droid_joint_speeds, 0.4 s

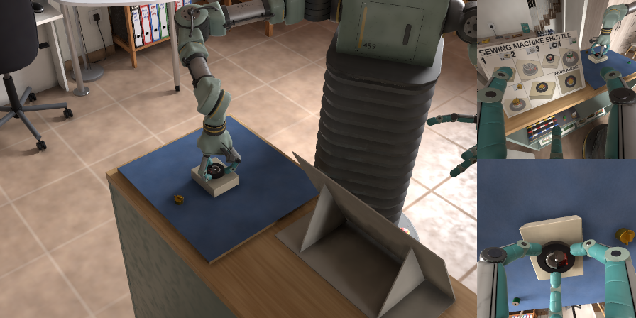R joints 81 62 -99 100 -124 89 -95, 460 -385 52, -1 -2 -100, 31 -95 2, 49, tips 0 -33 138, 28 16 138, -29 15 137. L joints 13 35 16 135 -125 97 -108, 431 205 260, 55 -75 -37, -63 -66 41, 142, tips 0 82 147, 71 -41 147, -71 -41 147. Torso joints 400. Base. Camera 1571 47 1114, -72 -24 -65, -31 95 0

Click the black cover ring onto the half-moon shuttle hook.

[0.04, 0.02, 0.00, 0.04, 0.00, 0.04, 0.00, 0.76, 0.000, 0.000, 0.000, 0.000, 0.000, 0.000, 0.000, 0.000, 0.000, -0.01, 0.00, 0.01, 0.01, 0.01, 0.00, 0.00, 0.00, 0.000, 0.000, 0.000, 0.000, 0.000, 0.000, 0.000, 0.000, 0.000, 0.000, 0.000, 0.000, 0.000]
